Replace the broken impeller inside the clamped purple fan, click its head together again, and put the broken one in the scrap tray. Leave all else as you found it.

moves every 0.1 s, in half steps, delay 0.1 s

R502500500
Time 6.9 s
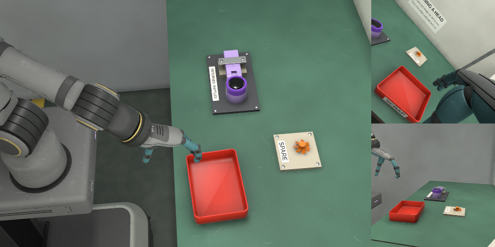C553 R483701379500600500600500506080t513490603i518589604m503590605e386640406

R506502508t500506501i500494501m500494500
R512506521t500511501i500489501m500488500
R523512544t500508501i500494501m500488500
R532518565t500505500i500496500m500495500
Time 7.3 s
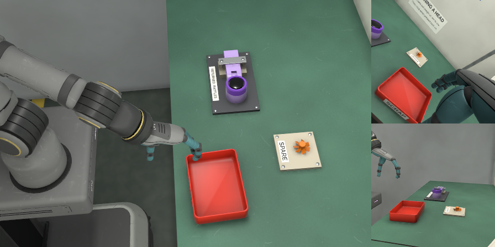C553 R484701381500600500600500506071t513497605i518581606m503582605e387640406

R542524584
R549528599t500510501i500492501m500498500
R555532609500500498500t500502500i500499500m500498500
R556532613t500507500i500497500m500497500
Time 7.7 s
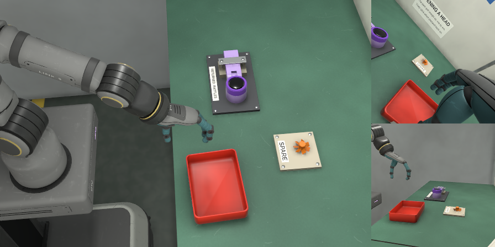C553 R491706396500600500600500506061t513503605i518576606m503578605e390640406

R556532613t501514499i500492500m500495500
R556532613t500501500i500501500m500499500
R556532615t500494500m500502500
R556532615i500505499m500503500
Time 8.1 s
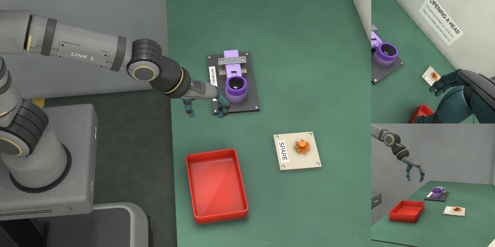C553 R501711416500600499600500506051t513510605i518574606m503574605e399639406

R558530616503500497500
R558528616
R555526609
R549522599
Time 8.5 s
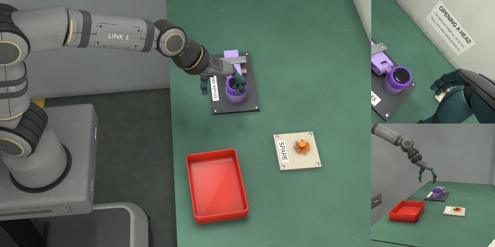C553 R511717436501600500600499506061t513502605i518577605m503577605e414641405

R541518581
R531514562
R520508537
R510504519500500498500
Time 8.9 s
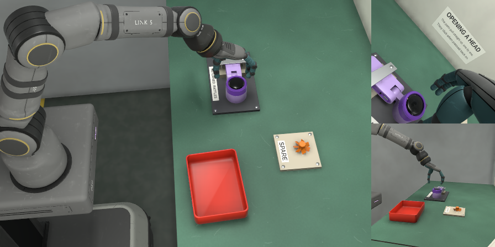C553 R517720451501600500600499506062t513502605i518577605m503577605e427645408

hold
hold
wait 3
R501498496
hold
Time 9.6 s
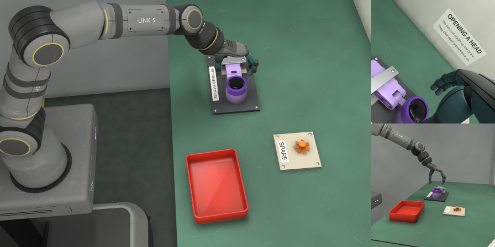C553 R518720452502600500600498506062t513502605i518577605m503577605e429646409

hold
R500498498
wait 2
R502500498
R505510495
R510524494
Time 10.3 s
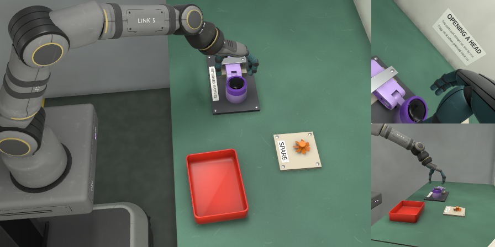C553 R518720452502600500600498506062t513502605i518577605m503577605e429646409

R510538494
R507546497
R502542498
R500536498
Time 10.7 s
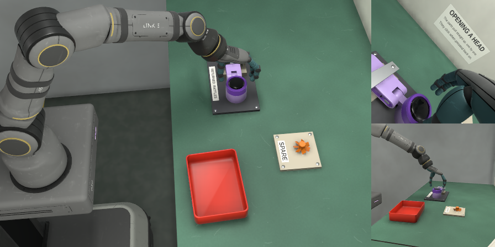C553 R520726451502600500600498506062t513502605i518577605m503577605e431647409

R500526498
R500520498
hold
hold
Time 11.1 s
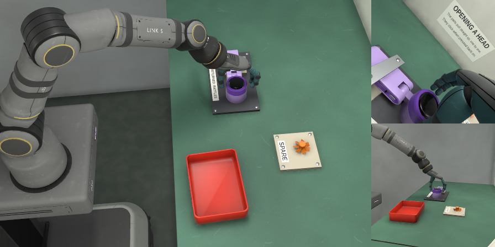C553 R520731451502600500600498506062t513502605i518577605m503577605e433649410

hold
hold
Rt500503500i500494500m500495500
hold
Ri500494500m500495500
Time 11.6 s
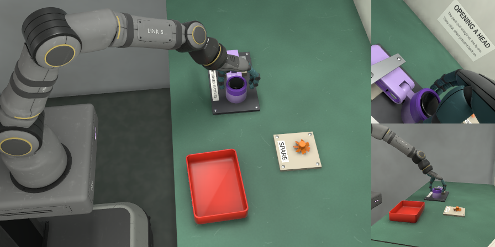C553 R520732451502600500600498506058t513503605i518574605m503575605e433649411

Rt500503500i500495500m500495500
Rt500503500i500495500m500495500
Rt500503500i500495500m500495500
Rt500503500i500500501m500495500
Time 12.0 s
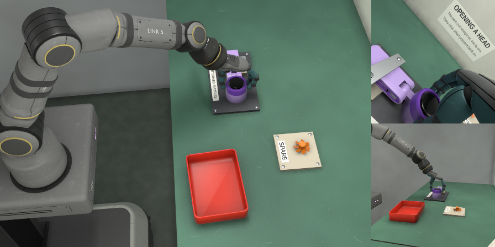C553 R520732451502600500600498506049t513506605i518569605m504568605e433649411

Rt500505500i500496500m500498500
Rt501520498i500487498m500494499
Rt502533493i499477495m500489497
Rt502537490i499475494m500487496
R498494500t502538489i499473493m500485496
R498486498
R500476498m501485496
R500462498
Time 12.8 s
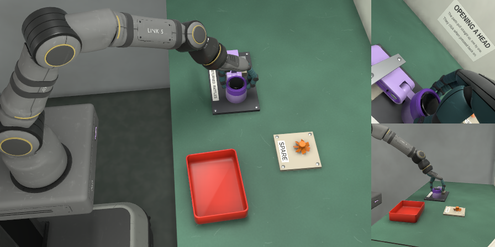C553 R520731451502600500600498506045t513510605i518567605m503567605e433649411

R501450496
R511452486
R527458471
R545470449
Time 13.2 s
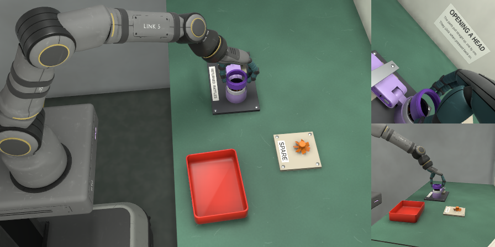C553 R520724451502600500600498506045t513509605i518567605m503567605e431647409

R564486428
R572508420
R569532421
R555556437
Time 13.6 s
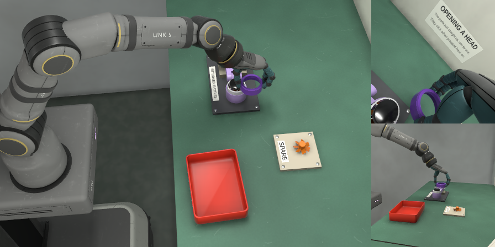C553 R530721440502600500600498506045t513509605i518566605m503567605e435649405

R538574457
R522578476e536530494
R509570490
R501552496
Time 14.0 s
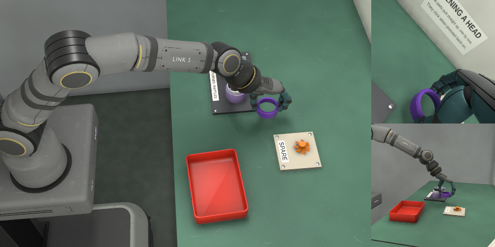C553 R538732432502600500600498506045t513509605i518566605m503567605e443655402

R500538498
R500524498
R500518498
R500510500
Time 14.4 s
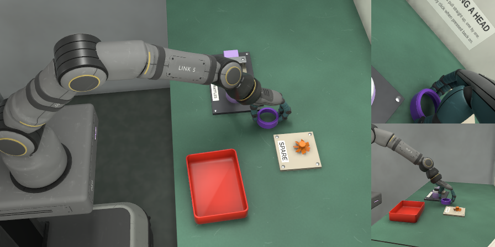C553 R538740431502600500600498506045t513509605i518566605m503567605e445658403

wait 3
R500502498t503529493i499480495m501489497
Rt501510499i500493499m500496499
Rt500499500i500501500m500501500
R500500500i500502500m500502500
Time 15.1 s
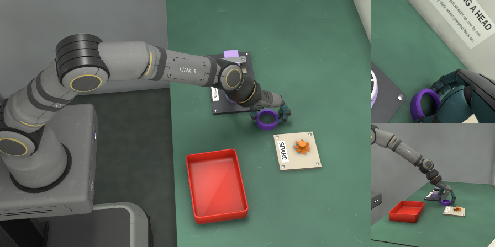C553 R538742431502600500600498506046t513508605i518566605m503567605e446658403

R500498500t500499500i500502500m500502500
R500494500t500499500i500502500m500503500
R500482500t500495499i500505500m500505500
R500466498t500493499i500508500m500508500
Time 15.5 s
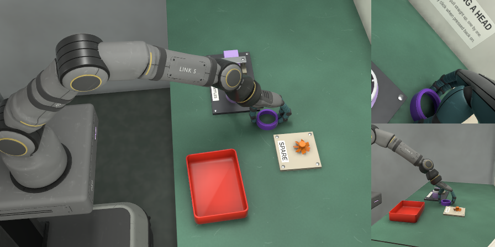C553 R538742431502600500600498506051t513506605i518569605m503569605e446658403

R498444500t500496500i499506500m500505500
R495428503t500500501i499502500
R484418517
R470422532t500502500
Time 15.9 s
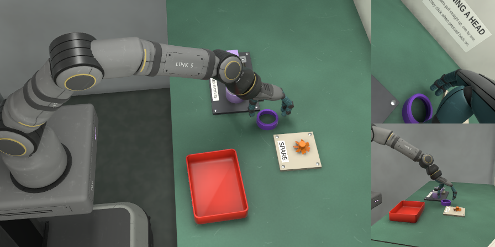C553 R538733431502600500600498506062t513501604i518576605m503576605e443655402

R451442552
R437464570
R429488576
R432502573
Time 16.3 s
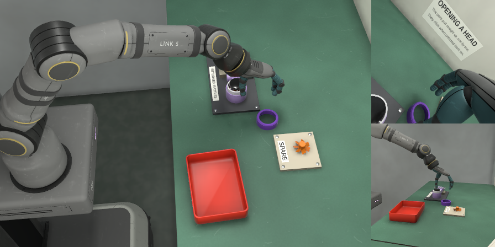C553 R530723439502600500600498506060t513503604i517575605m503576605e436650405

R448524556
R467538538
R484546517
R492542506
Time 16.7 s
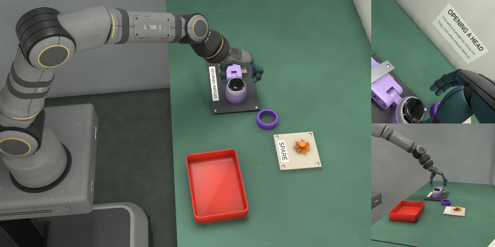C553 R521725450502600500600498506060t513503604i517575605m503576605e431647409

R498532500
R500524498
R500514498
hold
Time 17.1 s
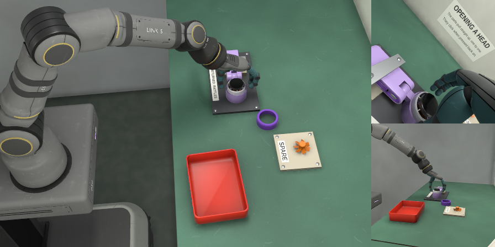C553 R520732451502600500600498506060t513503604i517575605m503576605e433649411

hold
hold
Rt500503500i500498500m500497500
Rt500505500i500496500m500495500
Rt500505500i500496500m500495500
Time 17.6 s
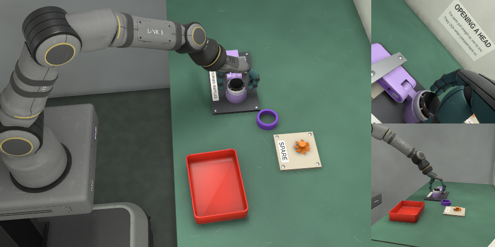C553 R519733451502600500600498506058t513504604i517574605m503574605e433649411

Rt500505500i500496500m500495500
Rt500505500i500496500m500495500
Rt500505500i500496500m500495500
Rt500505500i500495500m500495500
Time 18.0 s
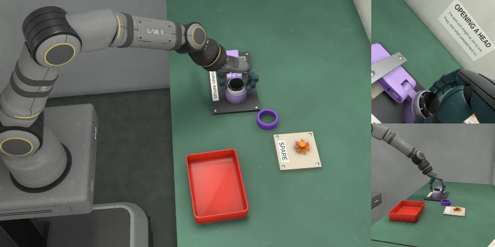C553 R520733451502600500600498506046t513510604i517569605m503568605e433649411

Rt500504500i500495500m500495500
Rt500499500i500495500m500499500
Rt500506499m500497499
Rt501521496i500488498m500493498
Rt503535490i500479495m500488497
Rt503537488i500477493m501486496
R500494498t503537487i499475493m501484496
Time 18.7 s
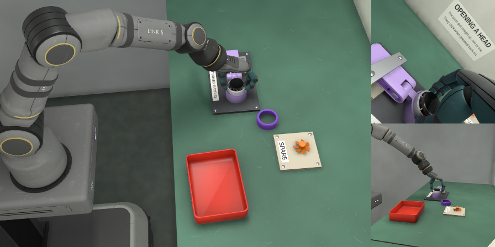C553 R520733451502600500600498506039t513513604i518565605m503566605e433649411

R502488498t502531491i499480495m501486496
R502478500
R500466498t503534489i499478494m501485495
R497450493t503538486i499476493
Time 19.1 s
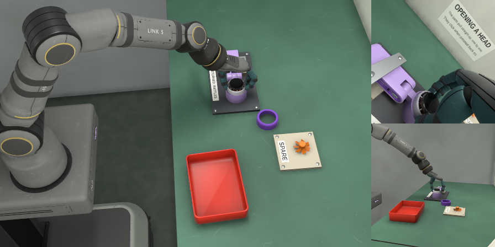C553 R520732451502600500600498506038t513513605i518564605m504564605e433649411

R495448485t502532491i499480495m500488497
R488454462t502528492i499483496m500490497
R478468435i498483496
R469496411
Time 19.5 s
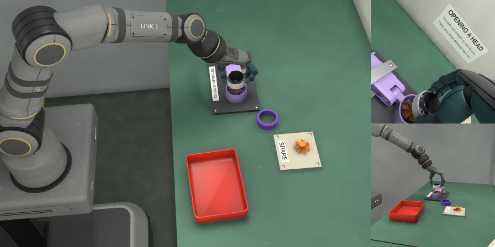C553 R519723449502600500600498506038t513513605i519564605m504564605e429646409

R465520402
R473552414
R480574436
R488578464
